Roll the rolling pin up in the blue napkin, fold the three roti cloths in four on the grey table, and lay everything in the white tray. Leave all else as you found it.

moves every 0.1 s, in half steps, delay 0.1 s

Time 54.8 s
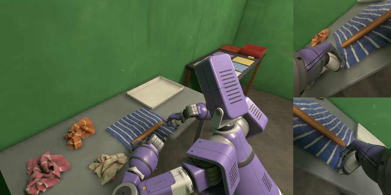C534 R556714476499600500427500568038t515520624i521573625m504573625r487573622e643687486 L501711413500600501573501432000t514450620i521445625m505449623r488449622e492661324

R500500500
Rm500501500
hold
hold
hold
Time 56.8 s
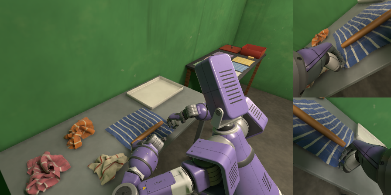C534 R556715476499600500427499568012t516538621i521563623m504567624r487567622e643687486 L501711413500600501573501432000t514450620i521445625m505449623r488449622e492661324

Rt499494502i500502501
R502506498t499494502r500498500
Ri500502501
Rt500495502i500503501m500501501r500501500
Rt499493502r500503500
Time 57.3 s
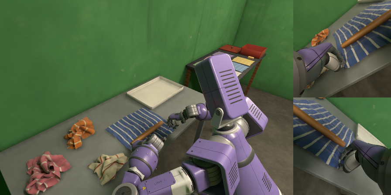C534 R556715476499600500427499568015t516534622i521563624m504566624r487563622e643687486 L501711413500600501573501432000t514450620i521445625m505449623r488449622e492661324

Ri500503501m500501501r500505500
Rt500495502i500503501m500502501r500501500
Rt500501500i501500500m500500501r500497500
R502506500t501506499i500497500m500498500
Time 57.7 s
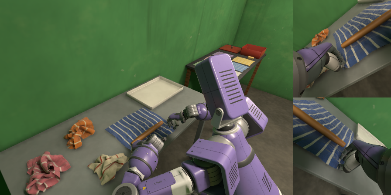C534 R556714476499600500427499568018t515533623i521565625m504566625r487566622e643687486 L501711413500600501573501432000t514450620i521445625m505449623r488449622e492661324

Rt501508498i500495499r500497500
Rt501511497i500494498m500496499r500498500
Rt500509497i500494498r500498500
Rt500507498m500497500
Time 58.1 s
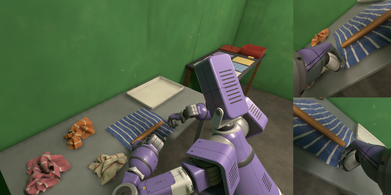C534 R556715476499600500427499568004t516542621i521560623m504563624r487562622e643687486 L501711413500600501573501432000t514450620i521445625m505449623r488449622e492661324

R500506500i500497500r500498500
Rm500498500
Rm500498500r500498500
R502508498t500504499i500496499m500498500r500498500
Rm500498500
R502506498t500505498m500498500
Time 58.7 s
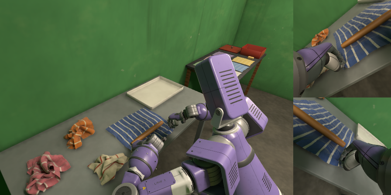C534 R556715477499600500427499568000t516545621i521558623m504560623r487559622e643687486 L501711413500600501573501432000t514450620i521445625m505449623r488449622e492661324

Rr500499500
Rt501505498i499495499m500498500
hold
Rt501505498m500498500r500499500
Rt501506498
Ri500495498m500498499
Rr500499500
Rm500498500
Rt501506498i500494498m500498500
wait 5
R500506500
R500504500 L498498502
R500500502 L498496502
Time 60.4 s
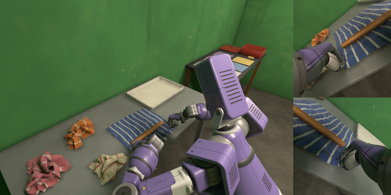C534 R556715476499600500427499568000t516545621i521557624m504558624r487556622e643687486 L501711413500600501573501432000t514450620i521445625m505449623r488449622e492661324

R498496504 L496494504
R496490506m500498499r500499500 L496492504
R496486506t501505498i500495499 L496492504
R496486506t501505498 L496492504
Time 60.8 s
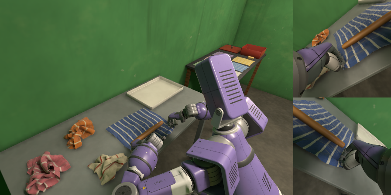C534 R556713477500600500427500568000t516547620i521556624m504557624r487555622e642687486 L500710413500600501573501432000t514450620i521445625m505449623r488449622e492661324

R496486504 L496492504
R496486504m500498500 L496492504
R496486506t501506498 L496492504
R496486506i499494498r500499500 L494492506
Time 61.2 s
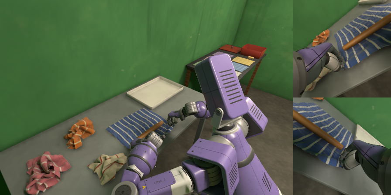C534 R555711478500600500427500568000t515547621i521556624m504556624r487555622e641686487 L499708414500600501573501432000t514450620i521445625m505449623r488449622e492660325

R496486506 L494492506
R496488504 L496492504
R496488504t501507497m500498499r500499500 L498492502
L498494502
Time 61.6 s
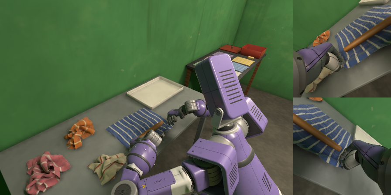C534 R554708479500600500427500568000t515547621i521556624m504556624r487554622e639685488 L498706415500600501573501432000t514450620i521445625m505449623r488449622e491660326

R498494502
Ri500493498
L498500500
hold
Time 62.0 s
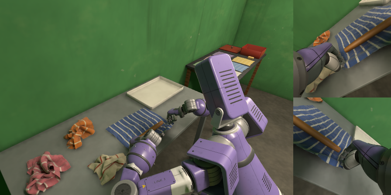C534 R554707479500600500427500568000t515547621i521555625m504556624r487553622e639685488 L498706415500600501573501432000t514450620i521445625m505449623r488449622e491659326

hold
Rm500497499
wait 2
R500498502r500499500 L500498502
R500496504 L496496504
R496492506 L492494508
R494490508 L490492512
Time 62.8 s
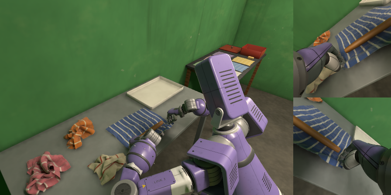C534 R553706480500600500427500568000t515547621i521555625m504555624r487553622e639685488 L497705416500600501573501432000t514450620i521445625m505449623r488449622e491659326

R492488508 L487490516
R492486510 L485490515
R490486512 L483490515
R487488514 L481490515
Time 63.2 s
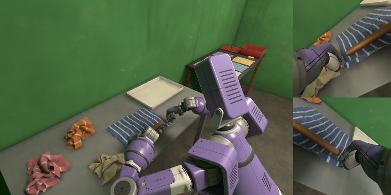C534 R552704482500600500427500568000t515547621i521555625m504555624r487553622e637684489 L495704419500600501573501432000t514450620i521445625m505449623r488449622e490659328

R487490514 L483490515
R488490512 L483492515
R485490513 L483490515
R483490515 L481490515
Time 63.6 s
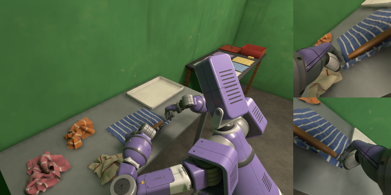C534 R549702484500600500427500568000t515547621i521555625m504555624r487552622e634683490 L491702422500600501573501432000t514450620i521445625m505449623r488449622e490658331

R483492517 L481490515
R483492517 L481492517
R481494517 L481494517
R481496517 L481496515e497494514
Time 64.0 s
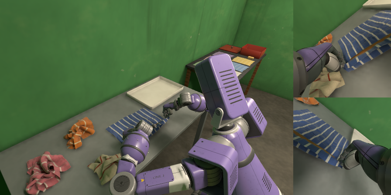C534 R546700488500600500427500568000t515547621i521555625m504555624r487552622e631683490 L487700425500600501573501432000t514450620i521445625m505449623r488449622e489658333

R481498517 L481500515e497494514
R481500517 L481502515e498496512
R481506517 L481504517
R481508517 L481506517
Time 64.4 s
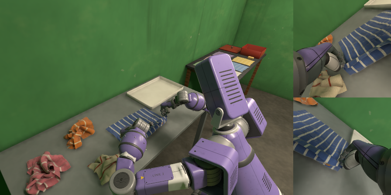C534 R542700491500600500427500568000t515547621i521555625m504555624r487552622e628682490 L483700428500600501573501432000t514450620i521445625m505449623r488449622e488657336

R483508517 L483510515
R483510515 L483512515
R485512513 L485512513
R486512511 L486512511
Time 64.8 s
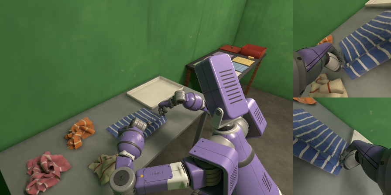C534 R538702494500600500427500568000t515547621i521555625m504555624r487552622e625683490 L480702431500600501573501432000t514450620i521445625m505449623r488449622e488658338

R488516512 L488516510
R490518510 L490520510
R492520508 L492520508
R494520506 L492520506
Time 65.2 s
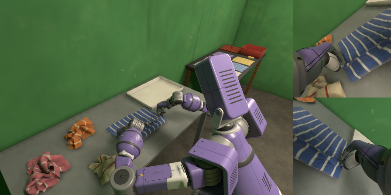C534 R536705496500600500427500568000t515547621i521555625m504555624r487552622e624684489 L478705433500600501573501432000t514450620i521445625m505449623r488449622e488660340

R496518504 L494516504
R498510502 L498510502
R498504500 L500504502
R500502500
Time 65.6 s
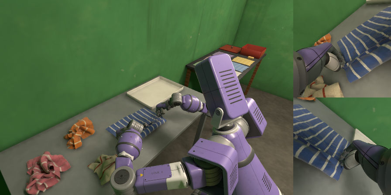C534 R535708497500600500427500568000t515547621i521555625m504555624r487552622e624685489 L477708434500600501573501432000t514450620i521445625m505449623r488449622e488661341

hold
hold
hold
hold
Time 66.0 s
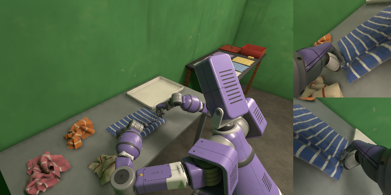C534 R535708497500600500427500568000t515547621i521555625m504555624r487552622e624685489 L477708434500600501573501432000t514450620i521445625m505449623r488449622e488661341

hold
R500502502 L498502500
R498504502 L498504500
R498506502 L498508500
R498508500 L500510500
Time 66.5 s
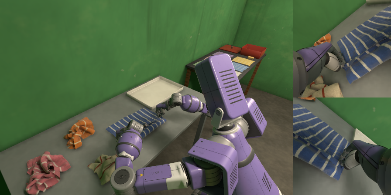C534 R535708497500600500427500568000t515547621i521555625m504555624r487552622e624685489 L476708434500600501573501432000t514450620i521445625m505449623r488449622e488662341

R498510500 L500512500
R498512502 L500512500
R500512502 L500510500
R500512500 L500510500
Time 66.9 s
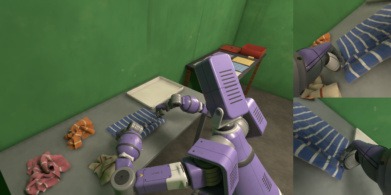C534 R534711498500600500427500568000t515547621i521555625m504555624r487552622e624686488 L476711434500600501573501432000t514450620i521445625m505449623r488449622e489663341

R502510498 L500510498
R504510498m501498499e508498502 L502512496
R506510496 L504510494
R508508494 L508508494
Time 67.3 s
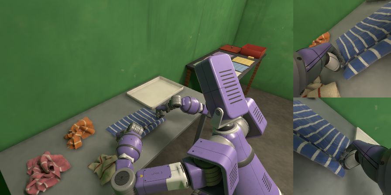C534 R535713497500600500427500568000t515548621i521555625m504556624r487552622e625686488 L477713434500600501573501432000t514450620i521445625m505449623r488449622e489663341

R508504494 L508504492
R508502494 L508504492
R508502494 L506502490
R508502494 L506502492
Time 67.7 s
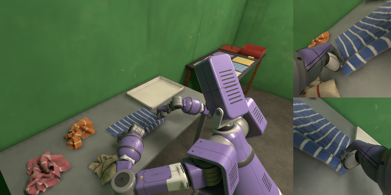C534 R536714496500600500427500568000t515548621i521555625m504556624r487552622e627686488 L478714433500600501573501432000t514450620i521445625m505449623r488449622e489664340

R506500496 L504502494
R504500496 L504502496
hold
hold
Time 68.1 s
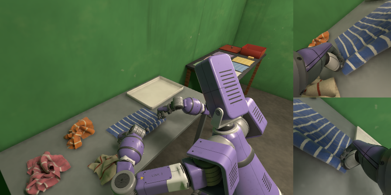C534 R537714495500600500427500568000t515548621i521555625m504556624r487552622e628687488 L479714431500600501573501432000t514450620i521445625m505449623r488449622e489664338

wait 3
Rt501504499i499495498 Lt503487494i499513495m500503499
Rt501502500i499496499m500499500 Lt502497499i500507497m500500501r500498500
Rt501501500i499497499r500501500 Lt501511503i500498500m500493502r500492500
Rt500495501i500499499m500501500r500504500 Lt501515504i500496500m500491502
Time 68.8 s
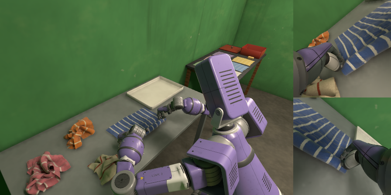C534 R537714495500600500427500568000t515547621i521556625m504556624r487552622e628687488 L479714431500600501573501432000t514451620i521445625m504449623r488449622e489664338

Rt500489503i500503500m500504501r500507500 L500500500t501516504i500495501m499491502r500493500
Rt500488503i500504500r500507500 Lt500509502m500496501
Ri500504501r500504500 Lm500499500
Lt500502501i500501500
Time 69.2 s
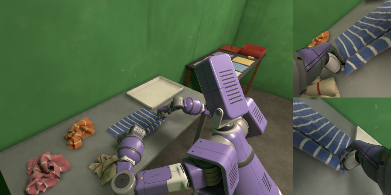C534 R538714495500600500427500568005t515538624i521558625m504558625r487559622e628687488 L479714431500600501573501432011t515465624i521440625m504440625r488440622e489664338

Rt500495500i500503500m500503500r500503500 Lt499505501i500498500m500498500r500498500
hold
Ri500502500 L500500500t499505500
hold
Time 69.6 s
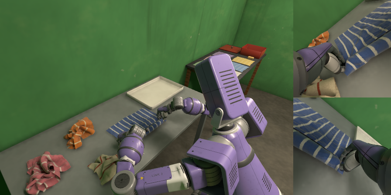C534 R538714495500600500427500568014t514532624i521561625m504561625r487562622e628687488 L479714431500600501573501432015t515468625i521439626m504438625r488438622e489664338

R498498500t501499500i500502500m500502500r500502500 Lt500504500i500498500m500498500r500498500
R498498502 L498498500
R500496502t500498500i500502500m500502500r500502500 L498494500t500504500i500498500m500498500r500498500e498490500
R502490504 L496490498
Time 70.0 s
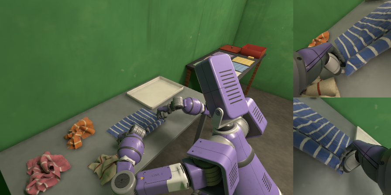C534 R537713495500600500427500568017t515531624i521563625m504563625r487564622e628687488 L479714431500600501573501432019t515471625i521437626m504437626r488437622e489664338

R504484506t500498500i500501500m500501500r500501500 L494484496t500500499i500499500m500499500r500498500
R504480508m500501500 L492480496t500498500
R504478508t500499500i500502500m500502500r500501500 L494476496i500499500m500499500
R504474506t500499500i500501500 L494476496
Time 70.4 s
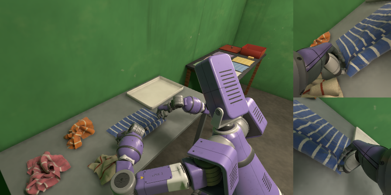C534 R538711496500600500427500568021t515529624i521565625m504565625r487565622e628685489 L478711431500600501573501432023t515473624i521435626m504435626r488434622e489662338

R504472504t500498500i500502500m500502500r500502500 L496474496t500501500i500498500m500498500r500499500
R504470504 L496470496
R502470504 L498470498r500498500
R502474502 L498474498
